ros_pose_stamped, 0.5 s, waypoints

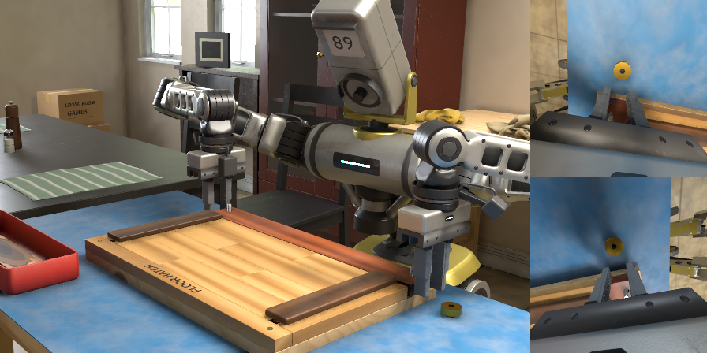R 344 -164 894, 0 0 -100, -100 7 0, 28. L 380 350 896, 0 0 -100, 100 -7 0, 28. Base. Camera 1230 859 1287, -69 -69 -23, -71 71 1
right_pose: {position: {x: 0.3440, y: -0.1636, z: 0.8937}, orientation: {x: 0.682, y: -0.731, z: 0.001, w: 0.001}}
right_gripper: {position: 0.0280}
left_pose: {position: {x: 0.3797, y: 0.3499, z: 0.8957}, orientation: {x: 0.731, y: 0.682, z: 0.000, w: 0.000}}
left_gripper: {position: 0.0280}
base: {forward: 0.0000, left: 0.0000, turn_left: 0.000}

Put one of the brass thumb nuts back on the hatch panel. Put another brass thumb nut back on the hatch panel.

right_pose: {position: {x: 0.3436, y: -0.1798, z: 0.9144}, orientation: {x: 0.717, y: -0.697, z: -0.002, w: 0.002}}
right_gripper: {position: 0.0460}
left_pose: {position: {x: 0.3807, y: 0.3668, z: 0.9156}, orientation: {x: 0.599, y: 0.800, z: 0.000, w: 0.002}}
left_gripper: {position: 0.0460}
